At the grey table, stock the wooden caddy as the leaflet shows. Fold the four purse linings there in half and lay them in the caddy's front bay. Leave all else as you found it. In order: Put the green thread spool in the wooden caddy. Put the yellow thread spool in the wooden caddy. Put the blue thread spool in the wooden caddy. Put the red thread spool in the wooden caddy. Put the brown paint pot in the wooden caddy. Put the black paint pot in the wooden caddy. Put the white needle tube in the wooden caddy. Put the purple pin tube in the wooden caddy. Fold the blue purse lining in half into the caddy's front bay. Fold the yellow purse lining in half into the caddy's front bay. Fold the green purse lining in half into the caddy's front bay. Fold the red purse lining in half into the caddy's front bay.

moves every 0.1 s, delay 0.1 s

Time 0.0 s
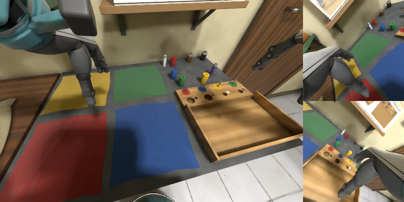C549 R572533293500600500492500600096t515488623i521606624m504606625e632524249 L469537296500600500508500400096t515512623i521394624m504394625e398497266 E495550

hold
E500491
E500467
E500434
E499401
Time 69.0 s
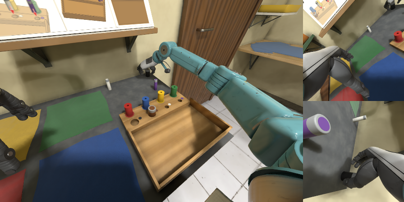C542 R495576404499582557400500498050t515514625i522579625m504579625e565546326 L441540272500600500553500415096t515512623i521394624m504394625e392500212 E468542

R500500515
R500500509
R500500504
R500500501500501500500
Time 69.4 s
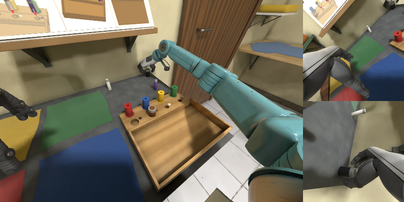C542 R495576410499582558400500498050t515514625i522579625m504579625e558544326 L441540272500600500553500415096t515512623i521394624m504394625e392500212 E468542

hold
R500500500
hold
Rt500507500i500495500m501495500
hold
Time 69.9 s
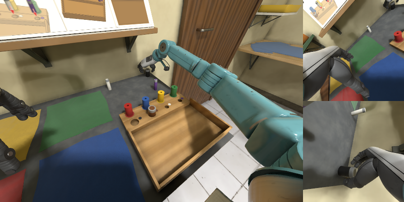C542 R495576410499582558400500499050t515514625i522579625m504579625e557544326 L441540272500600500553500415096t515512623i521394624m504394625e392500212 E468542

Ri500495500m500495500
Rt500505500i500495500m500495500
Rt500505500i500495500m500495500
Rt500505500i500495500m500495500
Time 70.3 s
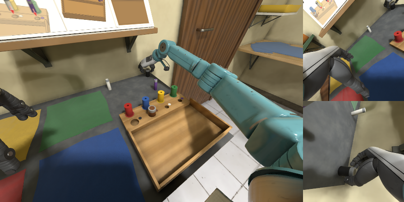C542 R495576410499582558400500499035t515522625i522572625m504572625e557544326 L441540272500600500553500415096t515512623i521394624m504394625e392500212 E468542

Rt500505500i500495500m500495500
Rt500506500i500495500m500495500
Rt500502500i499500500m500499500
Rt500506498i499498499m500499499
Rt500511496i499495498m500497498
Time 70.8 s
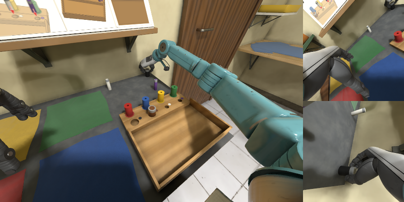C542 R494576410499582558400500499028t515525625i521568626m504567626e557544326 L441540272500600500553500415096t515512623i521394624m504394625e392500212 E468542

Rt501513496i500492498m500496498
hold
Rt501511498
Rm500496499
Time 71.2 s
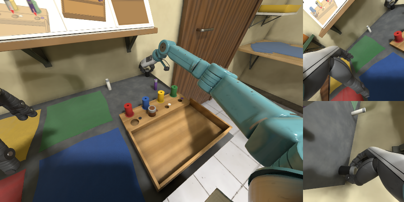C542 R495576410499582558400500499026t515527624i521568625m504568625e557544326 L441540272500600500553500415096t515512623i521394624m504394625e392500212 E468542

hold
hold
R500498498
R499497494
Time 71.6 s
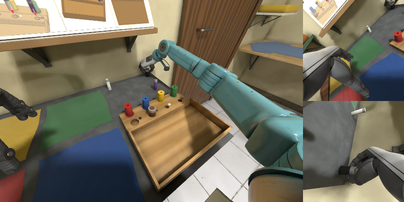C542 R495576410499582558400500499026t515527624i521568625m504568625e557544326 L441540272500600500553500415096t515512623i521394624m504394625e392500212 E468542

R498496486e516499499
R496497477500499500500e523500498
R492497464500497500500
R488499454500495500500
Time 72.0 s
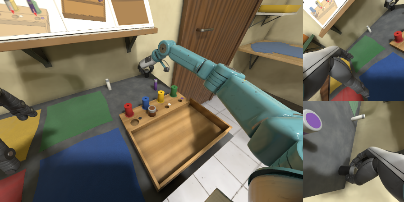C542 R493574403499582558400500498026t515527624i521568625m504568625e563544326 L441540272500600500553500415096t515512623i521394624m504394625e392500212 E468542

R487498449499493500500
R487496450499492500500
R488492452499490500500
R489488454500488500500
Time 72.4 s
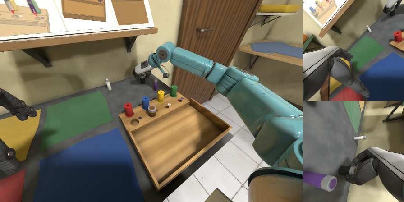C542 R488573382494582557401500488026t515527624i521568625m504568625e573546324 L441540272500600500553500415096t515512623i521394624m504394625e392500212 E468542

R490485454500486500500
R490483455499485500500e508493499
R490481456499484500500e505491500
R491480456499484500500
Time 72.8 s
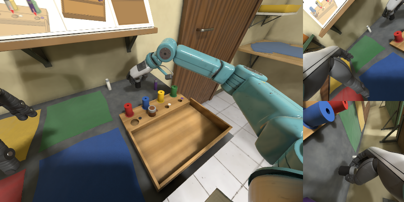C542 R483567363482582555405500469026t515527624i521568625m504568625e578544323 L441540272500600500553500415096t515512623i521394624m504394625e392500212 E468542

R490478456500483500500
R490476456500483500500
R491476456499483500500
R494479457499483500500
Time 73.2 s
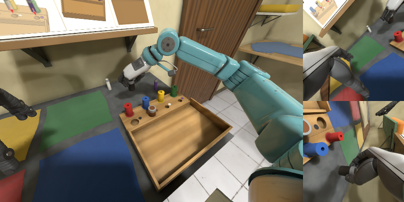C542 R478557344470582549415500447026t515527624i521568625m504568625e578541323 L441539271500600500553500415096t515512623i521394624m504394625e392500212 E468542

R501486457499484500500
R507492456499486499500
R514496453498488498500e510496497
R518499453498489497500e514495496
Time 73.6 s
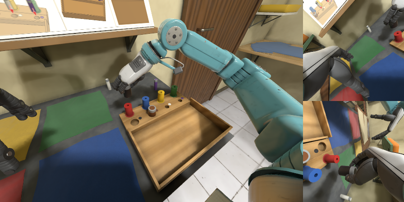C542 R479552325461582541429500430026t515527624i521568625m504568625e578540323 L441539271500600500553500415096t515512623i521394624m504394625e392500212 E468542

R517503461498493498500
R512509472498496499500
R507520483
R504529490
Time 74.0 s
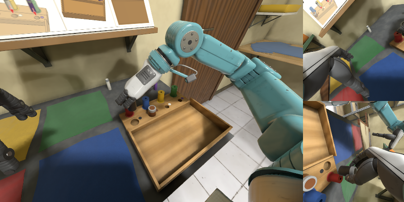C542 R485553311459584536435501424026t515527624i521568625m504568625e583539322 L441539271500600500553500415096t515512623i521394624m504394625e392500212 E468542

R503529495
R501524499
R500518500
R500512500
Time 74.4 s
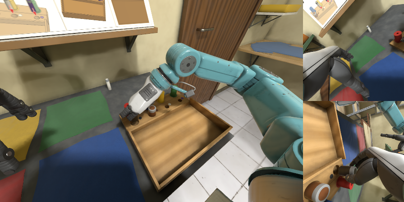C542 R486566308459584535436500424026t515527624i521568625m504568625e586543320 L441539271500600500553500415096t515512623i521394624m504394625e392500212 E468542

R500505500
hold
hold
R500501500500504500500
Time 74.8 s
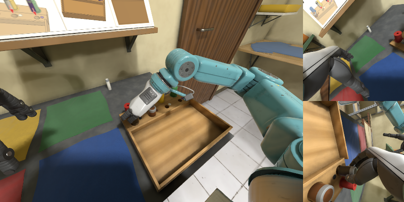C542 R486568308459584535436500424026t515527624i521568625m504568625e587545319 L441539271500600500553500415096t515512623i521394624m504394625e392500212 E468542

R500501499500507501500t500511497
R500501499500509502500
R500502499499509502500
R500502499499507501500
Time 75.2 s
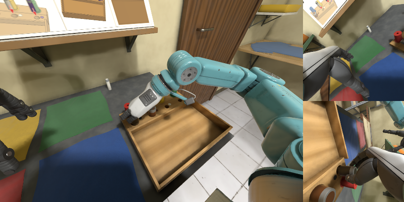C542 R486568308461584539428499430026t515527624i521568625m504568625e588545319 L441539271500600500553500415096t515512623i521394624m504394625e392500212 E468542

R500503499500505501500
R500503500
R500504500
R500505500
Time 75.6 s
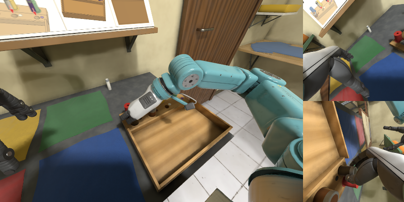C542 R486570308463583541424498435026t515527624i521568625m504568625e589545319 L441539271500600500553500415096t515512623i521394624m504394625e392500212 E468542

R500506500
R500507500
R500507500
R500507500
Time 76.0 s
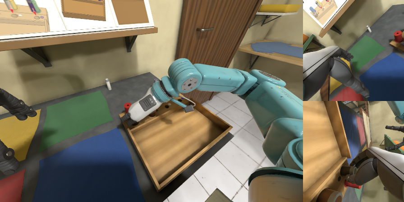C542 R486572308463583541424498435026t515527624i521568625m504568625e589546318 L441539271500600500553500415096t515512623i521394624m504394625e392500212 E468542

R500506500
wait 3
Rt501505499i500496499m500498499
Rt501500500i500500501m500499500
Rt500499500i500501500m500501500
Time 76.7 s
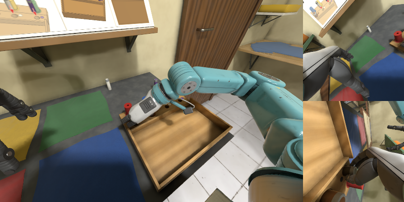C542 R486574308462583541424498435027t515526624i521568625m504568625e589547318 L441539271500600500553500415096t515512623i521394624m504394625e392500212 E468542

Rt500499500i500502500m500502500
Rt500498500i500502500m500503500
Rt500497500i500503500m500503500
Rt500492500i500507500m500507500
Ri500506500
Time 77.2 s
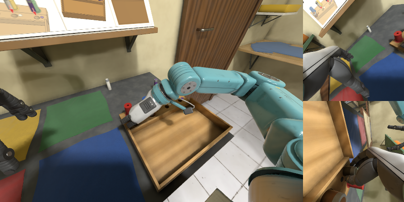C542 R486574308463583541424498435031t514524624i521570626m504571625e589547318 L441539271500600500553500415096t515512623i521394624m504394625e392500212 E468542

Rt501495500
hold
hold
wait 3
R500491500e499493501
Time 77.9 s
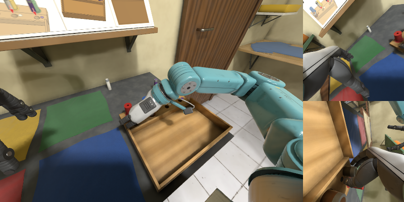C542 R486574308463583541424498435045t515517624i521577626m504577625e589547318 L441539271500600500553500415096t515512623i521394624m504394625e392500212 E468542

R501482500e498489502
R501474500e496487503
R499471501500501500500
R490470510502503500500
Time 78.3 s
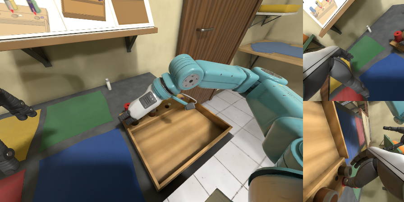C542 R486568308463583541424498435045t515517624i521577626m504577625e589544319 L441539271500600500553500415096t515512623i521394624m504394625e392500212 E468542

R480473520504506500500
R472485527503508499500
R469497531502510499500
R467506533501512500500
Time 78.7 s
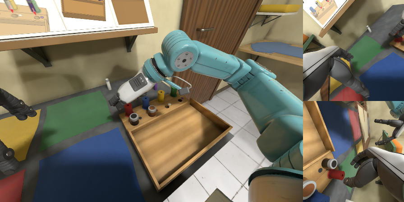C542 R481558313465582545420500439045t515517624i521577626m504577625e579540323 L441539271500600500553500415096t515512623i521394624m504394625e392500212 E468542

R466509534500513501500
R466512534500512501500e470503504
R466513534500512501500e470503503
R466517533501511501500e469505502
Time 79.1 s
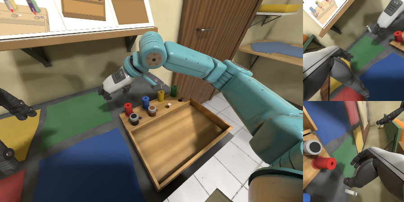C542 R466561329475582551411500455045t515517624i521577626m504577625e565541326 L441540272500600500553500415096t515512623i521394624m504394625e392500212 E468542

R466522531501511500500
R467524531501510500500
R470523530501508501500
R476519530501506501500
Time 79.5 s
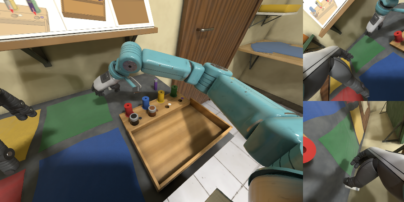C542 R452569342484582554405501470045t515517624i521577626m504577625e552544326 L441540271500600500553500415096t515512623i521394624m504394625e392500212 E468542

R482514531
R488509531500502501500
R492506531
R494503528501501500500
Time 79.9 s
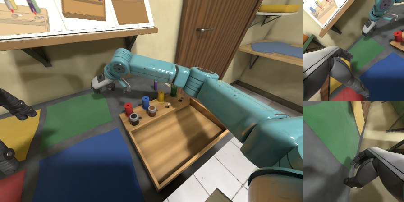C542 R444575355486582555403500476045t515517624i521577626m504577625e542546325 L441539272500600500553500415096t515512623i521394624m504394625e392500212 E468542

R495501524501501500500
R495499520
R496499518
R497500514
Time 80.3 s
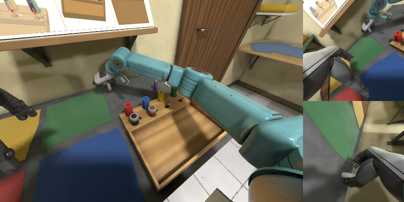C542 R442576365487582556403500477045t515517624i521577626m504577625e537546324 L441539272500600500553500415096t515512623i521394624m504394625e392500212 E468542

R498500509
R499500504
hold
hold
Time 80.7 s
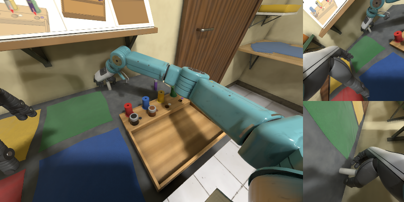C542 R441575370487582556403500477045t515517624i521577626m504577625e534545323 L441540272500600500553500415096t515512623i521394624m504394625e392500212 E468542

Rt500506500i500494500m501495500
hold
Rt500506500i500494500m500495500
Rt500504500i500494500m500495500
Rt500504500i500494500m500495500
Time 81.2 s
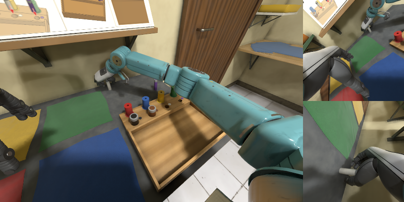C542 R441575370487582556403500477034t515523624i521571626m504572625e535545323 L441540272500600500553500415096t515512623i521394624m504394625e392500212 E468542

Rt500504500i500494500m500495500
Rt500504500i500494500m500495500
Rt500504500i500494500m500495500
Rt500504500i500494500m500495500
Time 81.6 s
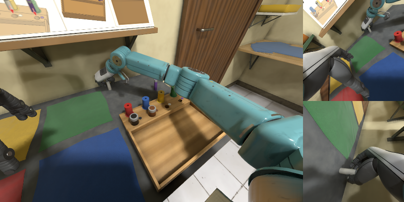C542 R441575370487582556403500477024t516527624i521564626m504567625e535545323 L441540272500600500553500415096t515512623i521394624m504394625e392500212 E468542

Rt500505500i500494500m500495500
Rt499505500i500493500m500495500
Rt500499500i500499499m500495500
Rm500494500
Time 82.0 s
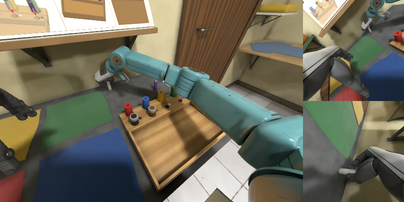C542 R441575370487582556403500477014t515530625i522558627m504559626e535545323 L441539272500600500553500415096t515512623i521394624m504394625e392500212 E468542

Rt500506498i499494498m500499499
Rt500512498i499491499
Rt500513497i499491498m500500499
Rm500498499
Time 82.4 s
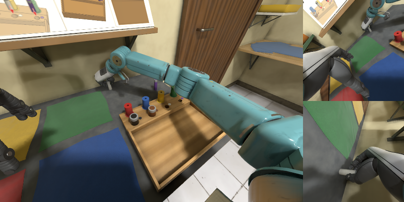C542 R441575370487582556403500477012t515530625i521556626m504558625e535545323 L441540272500600500553500415096t515512623i521394624m504394625e392500212 E468542

Rt502510497
Rm500497498
hold
Rt502511497m500497499
